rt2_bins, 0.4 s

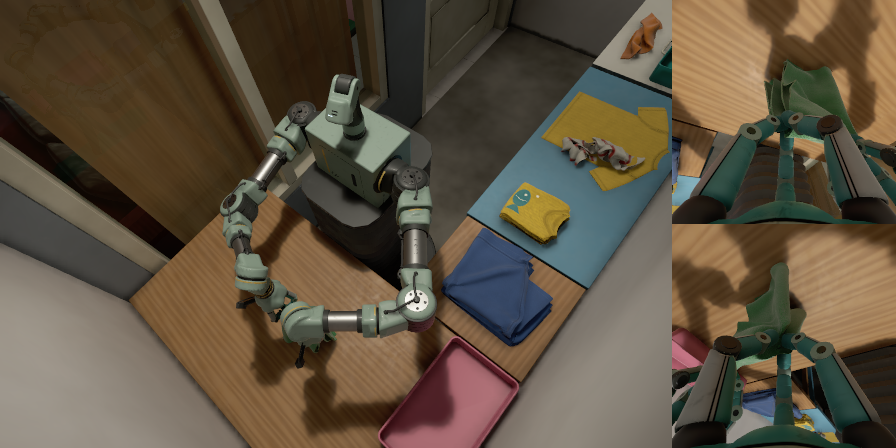R 529 112 1009, -1 12 -99, -86 -50 -6, 8, tips 0 -15 146, 3 2 146, -14 8 145. L 529 234 1008, 0 -12 -99, 88 -47 5, 6, tips 0 4 143, -5 -4 145, -21 -8 142. Base. Camera 542 605 2204, -24 -41 -88, -67 73 -16

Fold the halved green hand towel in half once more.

0 122 127 155 128 128 127 212 128 128 128 128 128 128 128 128 128 124 128 154 128 128 126 218 128 128 128 128 128 128 128 128 128 128 128 128
